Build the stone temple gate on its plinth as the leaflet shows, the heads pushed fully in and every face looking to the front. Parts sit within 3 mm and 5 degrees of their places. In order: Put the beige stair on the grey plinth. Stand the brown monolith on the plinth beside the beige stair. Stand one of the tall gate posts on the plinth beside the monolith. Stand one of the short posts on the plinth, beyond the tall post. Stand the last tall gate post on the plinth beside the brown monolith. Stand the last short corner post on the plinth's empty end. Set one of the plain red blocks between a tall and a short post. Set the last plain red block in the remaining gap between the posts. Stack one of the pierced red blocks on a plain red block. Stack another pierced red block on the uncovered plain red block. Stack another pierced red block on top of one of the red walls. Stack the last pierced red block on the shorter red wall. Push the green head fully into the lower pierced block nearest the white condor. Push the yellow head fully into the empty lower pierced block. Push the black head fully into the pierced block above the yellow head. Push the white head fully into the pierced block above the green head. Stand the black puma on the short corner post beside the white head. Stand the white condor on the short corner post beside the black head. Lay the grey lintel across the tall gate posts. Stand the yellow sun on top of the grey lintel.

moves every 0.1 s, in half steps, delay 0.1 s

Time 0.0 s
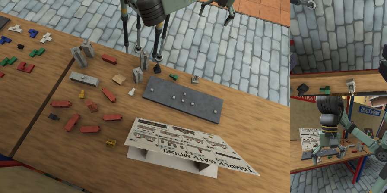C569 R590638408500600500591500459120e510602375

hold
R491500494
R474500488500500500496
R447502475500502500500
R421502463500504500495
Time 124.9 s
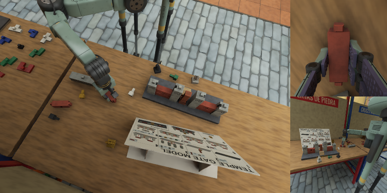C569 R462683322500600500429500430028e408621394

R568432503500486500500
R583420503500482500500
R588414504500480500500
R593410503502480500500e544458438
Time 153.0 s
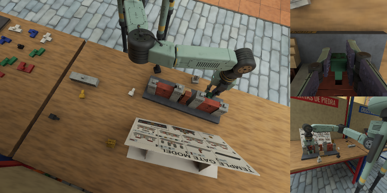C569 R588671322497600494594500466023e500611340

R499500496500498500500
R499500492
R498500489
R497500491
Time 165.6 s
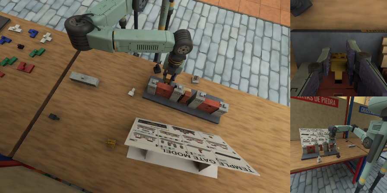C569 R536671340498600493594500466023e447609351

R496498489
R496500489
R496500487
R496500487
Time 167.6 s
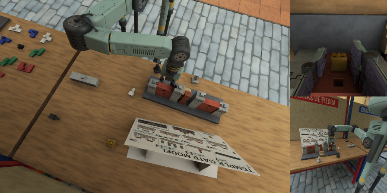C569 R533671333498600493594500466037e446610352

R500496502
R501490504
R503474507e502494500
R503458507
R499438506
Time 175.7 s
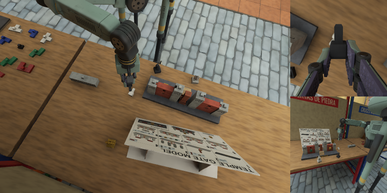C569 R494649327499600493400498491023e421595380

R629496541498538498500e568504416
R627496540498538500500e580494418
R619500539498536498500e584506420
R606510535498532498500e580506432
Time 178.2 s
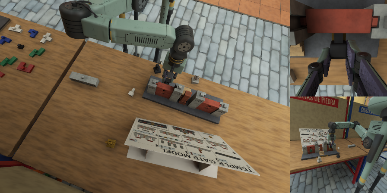C569 R534663336498600492406501535023e447599355

R496500489
R496500489
R498500489
R497500491
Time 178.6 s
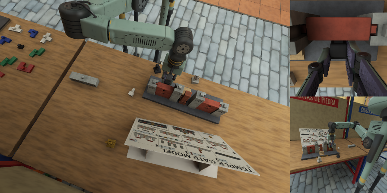C569 R533663333498600492406501535023e446599355

R497500493
hold
R499500496
hold
hold
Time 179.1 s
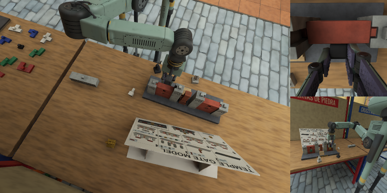C569 R533663333498600492406501535023e446599355

R500500500500500500500
hold
hold
hold
R500500500500500500514
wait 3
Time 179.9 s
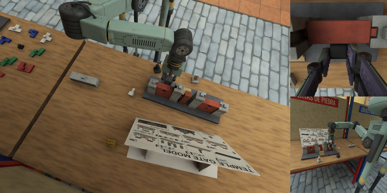C569 R533663333498600493406501535031e446599355

hold
hold
hold
R500494500
R500482502500498502500
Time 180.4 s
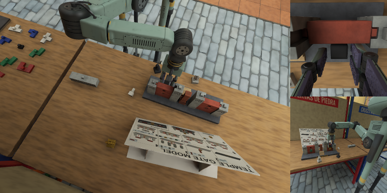C569 R533663333498600493406501535037e446599355

R501462504
R497446506500500500500
R484436501
R462440498502502498503
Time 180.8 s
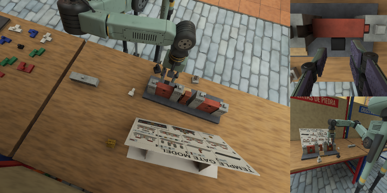C569 R533654334498600492406500534037e446596356

R432454497504504499503
R404472495507506497504
R386488492509508497500e415528561
R384506488509508497500e420540560
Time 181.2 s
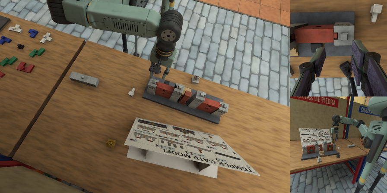C569 R514646333500600496408501538041e431596368

R396532481509508497500
R413560474509508497504
R426588466509508497500
R443600465508508499500
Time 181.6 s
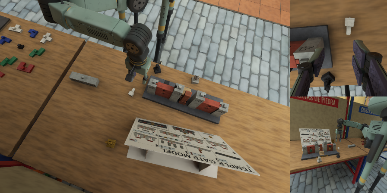C569 R496654329502600502410501543045e421603376

R456600469506506499500
R467588477504506499500
R480562487
R493536493
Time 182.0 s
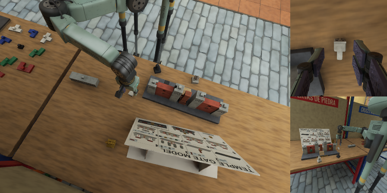C569 R487674323504600506412500547045e417616378

R498516498
hold
R500500500
hold
R502502500
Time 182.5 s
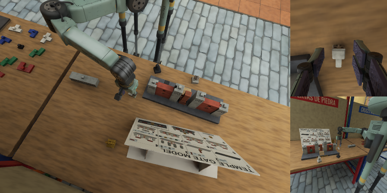C569 R487676322503600506412500547045e417617378

R500510500
R500520500
R500532500
R500536500e501524496
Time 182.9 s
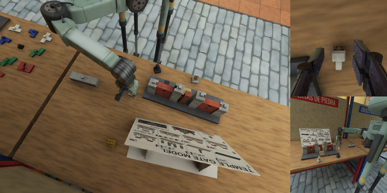C569 R487679322503600506412500547045e417618378

R500532500
R500522500
hold
hold
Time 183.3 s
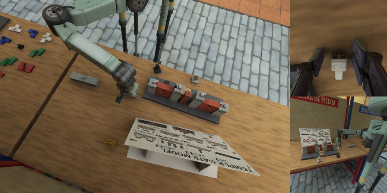C569 R487685322503600506412500547045e416621377

R500500500500500500470
hold
hold
hold
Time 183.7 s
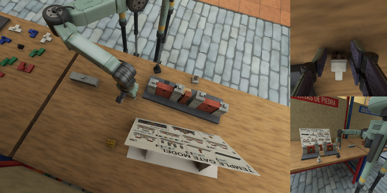C569 R487685322503600506412500547029e416622377

hold
hold
hold
R500500500500500500491
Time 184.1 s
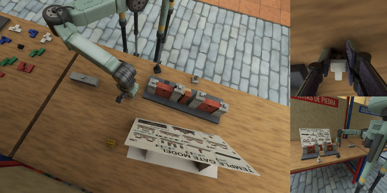C569 R487685322503600506412500547023e416622377

hold
hold
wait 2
R500486500500498500500
R504470501500492500500
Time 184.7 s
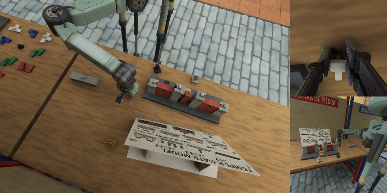C569 R487685322503600506412500547023e416622377

R510446500498480500500
R518426499498464500500
R526412500498448498500
R534406501496438497500
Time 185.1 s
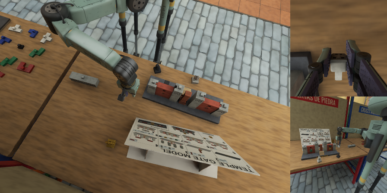C569 R490673322503600505405501530023e419615375

R536404500496434497500
R536404500496432499500e527452480
R536404500496432499500e531440485
R536404500496432499500e533446483
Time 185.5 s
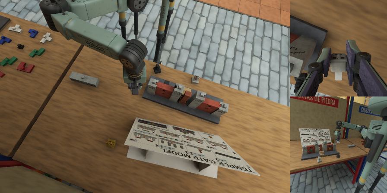C569 R497653322502600503402502482023e424605371

R536408500498432498500
R540412500498430498500
R551428500496432499500
R565452500496434501500
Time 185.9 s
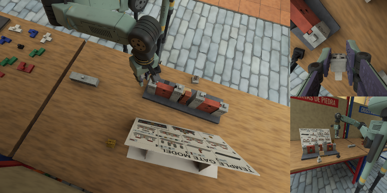C569 R505634322502600502422502438023e432598366

R579480498498434502500e558470465
R591498498498432502500e565474462
R599506500496432499500
R601510502496434499500
